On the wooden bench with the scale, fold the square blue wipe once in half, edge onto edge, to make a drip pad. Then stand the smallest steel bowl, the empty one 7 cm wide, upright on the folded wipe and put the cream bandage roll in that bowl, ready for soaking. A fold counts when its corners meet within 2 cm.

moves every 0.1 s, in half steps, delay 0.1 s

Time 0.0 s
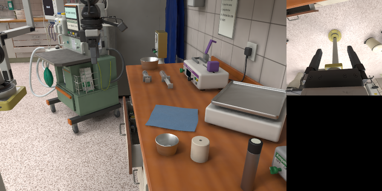C523 R458551441500600500509500400068

hold
R508506502500502500500
R521514503500504500500
R538526504500506500500
R556538507500510500500
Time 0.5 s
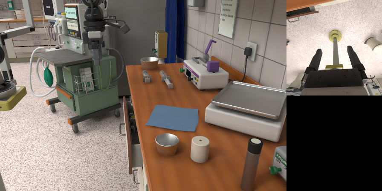C523 R463554442500600500506500400068

R573548510500514500500
R583554511500514500500
R585556510500514500500
R585556510500516500500
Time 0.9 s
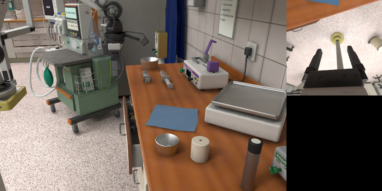C523 R480565444499600500496500400068

R586556512499516498500
R586556512501516497500
R585556510502514499500
R585556510500514500500
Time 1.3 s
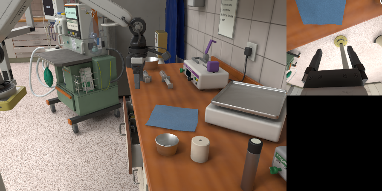C523 R498577446500600500484500401068

R583558511500514500500
R583560511499514498500
R575564509499512498500
R565568509502510499500
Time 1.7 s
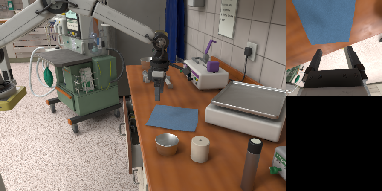C523 R516591448499600499474499403068

R549564507502506499500
R534552505
R520536502
R512524500
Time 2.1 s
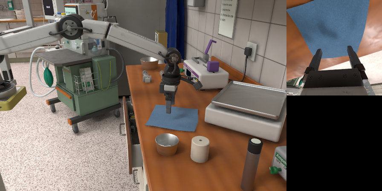C523 R524602449500600500472500404068

R507512500
hold
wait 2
R500502500
R500508500
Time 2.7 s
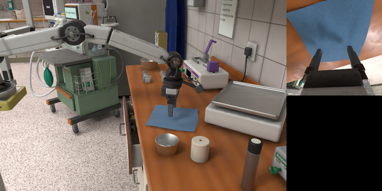C523 R524604449500600500472500404068

R502512499
R503512501
R503512501
R503510501
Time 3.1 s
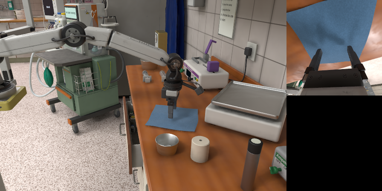C523 R525606449500600500472500404068

R502510499
R502512499
R500512500
R500512500
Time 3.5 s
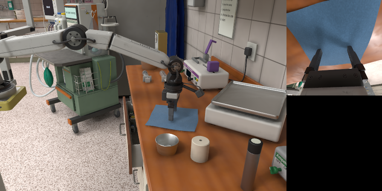C523 R525609449500600500472500404068

R500510500
R500510500
R500500500
hold
hold
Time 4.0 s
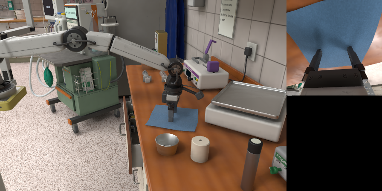C523 R525610449500600500472500404068

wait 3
R498502501500498500500
R496502500500494500500
R487502499500486500500
R480502498500478500500
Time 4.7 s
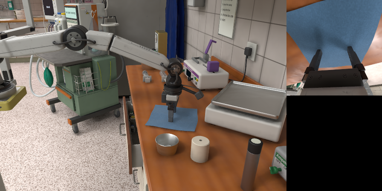C523 R524610449500600500477500403068

R475502497500470500500
R470502498500466500500
R469502496500466500500
R472502497500468500500
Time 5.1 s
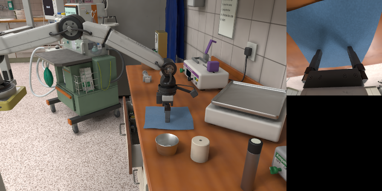C523 R518610449500600500501500400068

R475502497500472500500
R480502498501476502500
R487502499501484502500
R490502499498492501500
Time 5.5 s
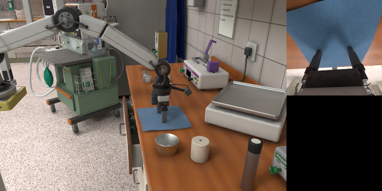C523 R514610448500600500518500402068

hold
hold
hold
R504502500500502500500
R507502500500504500500
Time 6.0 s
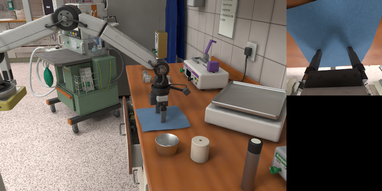C523 R513610448500600500519500402068

R507502500500506500500
R506500501
R504488500
R503476493
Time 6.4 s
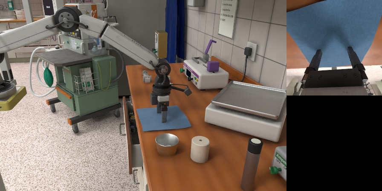C523 R514609448500600500517500401068

R508474469503502501500
R514482444506502501500
R516494433507502500500
R516508435507502500500
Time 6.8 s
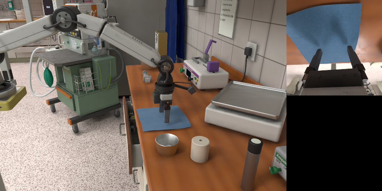C523 R517606438499600503515503401068

R511522457
R503530482
R500522500
R500508507
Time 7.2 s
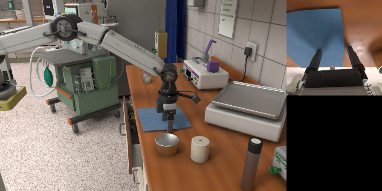C523 R518610432499600505515505401068

R499504513
R497502518503500501500
R497496518511500502500
R498486515521500503494
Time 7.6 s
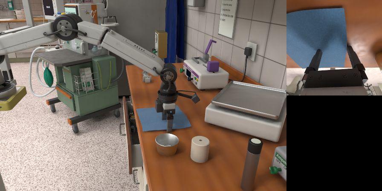C523 R518610435499600507515507401068

R500480507525500503500
R501476502528500503484
R500478500528498503500
R499480498527500504475
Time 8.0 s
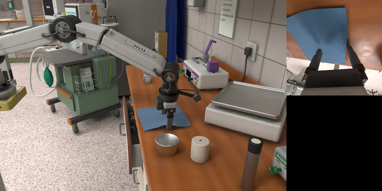C523 R518605436496596527515527405068

R500484500524500504500
R499486503519500504469
R499488506514500503500
R499492506510500501496
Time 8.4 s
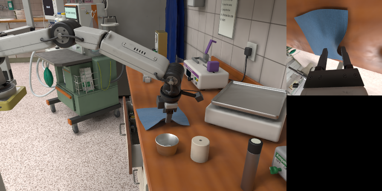C523 R518602437494591541514541410036

R499494506507500500500
R499496506506500501500
hold
hold
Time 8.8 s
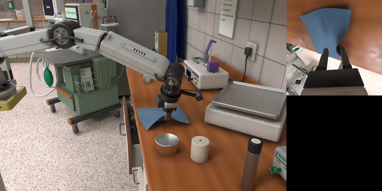C523 R517601438493589545513545412032

hold
R500504504504500500496
R500508507508500502490
R499510506508500502500
R498510501508500502491
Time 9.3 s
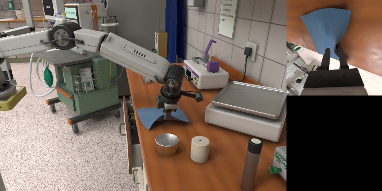C523 R517602438493587548513549414022

R501508497510500501500
R501508494510500501495
R500508493508500502500
R500504493506500501495
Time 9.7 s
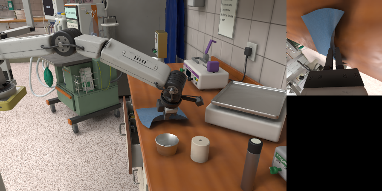C523 R517604438492584554513555417005

R501504494
R502502496
hold
hold
